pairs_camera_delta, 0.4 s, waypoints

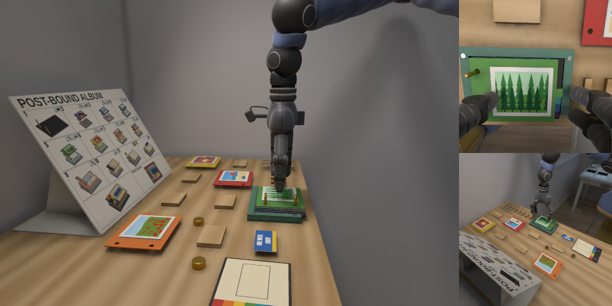R 122 52 753, 1 97 23, 18 -23 96, 91, tips 0 -59 177, 15 54 178, -15 54 178. Base. Camera 295, -1 -97 -23

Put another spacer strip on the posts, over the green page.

position x=+11 y=-17 z=+73 rotation rx=+0.4 ry=+23.2 rz=+5.2 grip=-5 thumb thumb_x=+0 thumb_y=+4 thumb_z=+0 index index_x=+0 index_y=-3 index_z=+0 middle middle_x=+0 middle_y=-3 middle_z=+0
